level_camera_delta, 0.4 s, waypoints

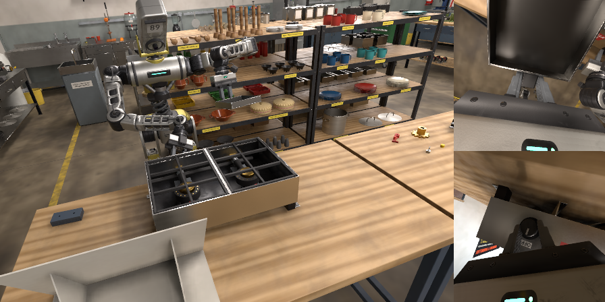R -242 601 968, -1 50 -87, 82 50 28, 32. L -25 431 1220, 12 97 -22, -88 0 -48, 28. Base. Camera 689, -3 50 87, 100 6 0

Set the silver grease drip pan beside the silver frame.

R506498486500500500490 L499500500500500500472 B501500500
